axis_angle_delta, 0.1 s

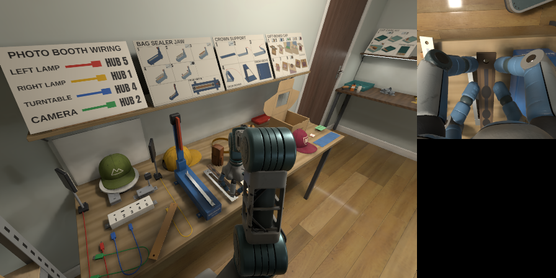R 247 -414 114, 0 1 -100, 90 43 1, 38, tips 0 -29 156, 28 0 156, 0 28 157, -29 0 157. Base. Head -52 33. Camera -5 93 750, 51 -66 -55, -79 -61 0

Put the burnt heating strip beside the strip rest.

position: -3.3 -4.0 -1.2; rotation: -0.33 0.03 -0.94 1.1; gripper: 2.3; thumb: 0.0 0.5 -0.2; index: -0.9 0.0 -0.4; middle: 0.0 -1.1 -0.5; ring: 1.2 0.0 -0.5
base: 0.0 0.0 0.0
head: 0.0 0.1
